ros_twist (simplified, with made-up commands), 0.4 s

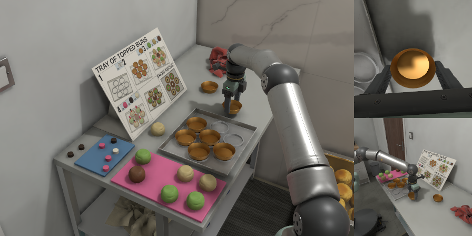R 549 -482 45, 0 0 -100, 9 -100 0, 77. Base. Camera -30 603 863, 50 -63 -59, -78 -62 0

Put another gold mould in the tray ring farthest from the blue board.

twist: {linear: {x: -0.086, y: 0.125, z: 0.032}, angular: {x: -0.01, y: -0.01, z: 0.59}}
gripper: {position: 0.072}
cmd_vel: {linear: {x: 0.000, y: 0.000}, angular: {z: 0.000}}
